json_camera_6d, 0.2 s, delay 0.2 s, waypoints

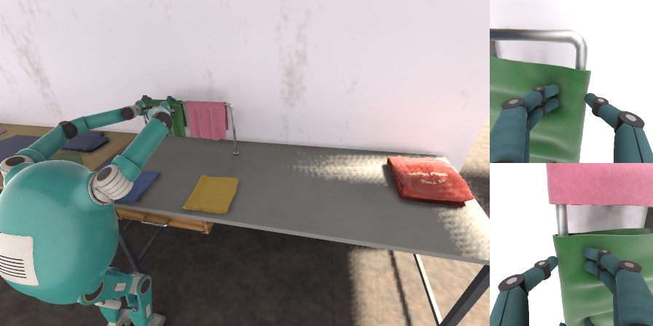R -433 -358 1577, 25 -43 87, 2 90 44, 39, tips 0 -28 145, 12 27 146, -12 28 147. L -596 -374 1622, 23 -43 87, -2 -90 -44, 39, tips 0 29 145, 12 -27 146, -12 -27 146. Base. Camera 1683, -6 -83 -55
{"right": {"position": [-0.433, -0.358, 1.577], "rotation": [0.967, 0.092, -0.239, 0.024, 0.898, 0.440], "gripper": 0.039, "thumb": [0.000, -0.028, 0.145], "index": [0.012, 0.027, 0.146], "middle": [-0.012, 0.028, 0.147]}, "left": {"position": [-0.596, -0.374, 1.622], "rotation": [-0.973, -0.083, 0.217, -0.020, -0.899, -0.438], "gripper": 0.039, "thumb": [0.000, 0.029, 0.145], "index": [0.012, -0.027, 0.146], "middle": [-0.012, -0.027, 0.146]}, "base": [0.000, 0.000, 0.000]}

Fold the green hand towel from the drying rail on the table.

{"right": {"position": [-0.431, -0.361, 1.585], "rotation": [0.967, 0.091, -0.238, 0.024, 0.898, 0.439], "gripper": 0.038, "thumb": [0.000, -0.028, 0.145], "index": [0.012, 0.027, 0.147], "middle": [-0.012, 0.027, 0.146]}, "left": {"position": [-0.594, -0.379, 1.629], "rotation": [-0.972, -0.083, 0.219, -0.019, -0.903, -0.428], "gripper": 0.037, "thumb": [0.000, 0.029, 0.145], "index": [0.012, -0.027, 0.146], "middle": [-0.012, -0.027, 0.146]}, "base": [0.000, 0.000, 0.000]}
